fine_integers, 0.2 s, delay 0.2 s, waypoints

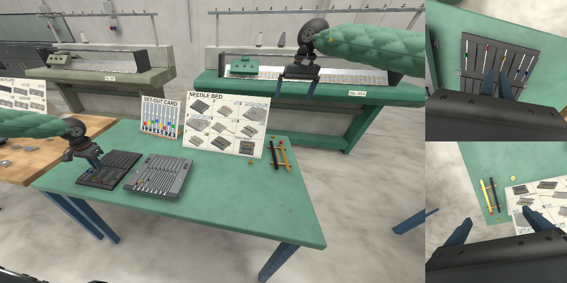R 802 -182 370, 0 0 -100, 0 100 0, 110. L 510 648 78, 0 -1 -100, 0 100 -1, 12. Base. Head 12 37. Camera 146 22 590, 78 16 -60, 20 -98 0
80241,-18209,37003,9,-31409,50,11000,50977,64834,7764,-12,31385,-133,1181,0,0,0,2019,6391

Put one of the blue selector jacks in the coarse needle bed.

80283,-18382,36917,0,-31410,20,11000,51045,73160,5942,120,31387,-2,1181,6,-4,-6,2118,6398
